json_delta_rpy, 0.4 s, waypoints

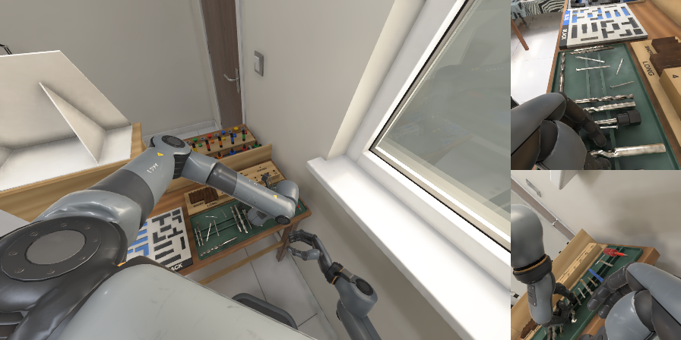R 363 -19 58, -9 98 -17, 99 6 -16, 30, tips 17 23 123, 26 70 125, 6 70 124, -15 70 121. L 446 148 23, 43 23 -87, 83 -48 29, 6, tips 17 -31 123, 25 -62 125, 6 -44 75, -13 -40 67. Base. Head 20 48. Camera 124 27 667, 63 23 -74, 34 -94 0

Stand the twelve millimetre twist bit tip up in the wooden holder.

{"right": {"position": {"x": 0.1, "y": 0.0, "z": 0.0}, "thumb": {"thumb_x": 0.1, "thumb_y": -0.3, "thumb_z": 0.4}, "index": {"index_x": 0.0, "index_y": -0.3, "index_z": 0.1}, "middle": {"middle_x": 0.0, "middle_y": -0.4, "middle_z": 0.1}, "ring": {"ring_x": -0.2, "ring_y": 0.2, "ring_z": 0.1}}, "left": {"position": {"x": 0.2, "y": -0.4, "z": 0.3}, "rotation": {"roll": -2.5, "pitch": -0.8, "yaw": 4.2}, "grip": 0.00, "thumb": {"thumb_x": 0.0, "thumb_y": -5.5, "thumb_z": 0.0}, "index": {"index_x": -0.2, "index_y": 8.2, "index_z": 0.1}, "middle": {"middle_x": 0.0, "middle_y": 0.1, "middle_z": 0.0}, "ring": {"ring_x": 0.0, "ring_y": 0.0, "ring_z": 0.1}}}
